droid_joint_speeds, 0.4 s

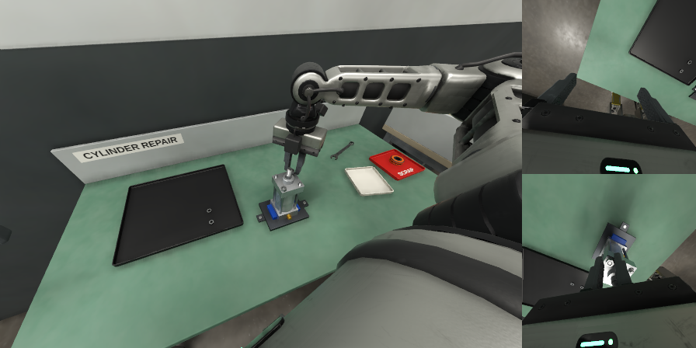R joints 104 75 -103 124 -87 88 -70, 351 -304 159, 0 0 -100, -89 -46 0, 20. L joints -32 133 36 112 123 -75 42, 395 257 253, 0 0 -100, 0 -100 0, 110. Torso joints 451. Base. Head -33 45. Camera 108 -44 477, 59 -39 -71, -54 -84 0

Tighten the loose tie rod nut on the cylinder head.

[-0.01, -0.03, 0.01, -0.01, 0.01, 0.00, -2.08, 0.82, 0.00, 0.00, 0.00, 0.00, 0.00, 0.00, 0.00, 0.00, 0.000, 0.000, 0.000, 0.000, 0.00, 0.00]
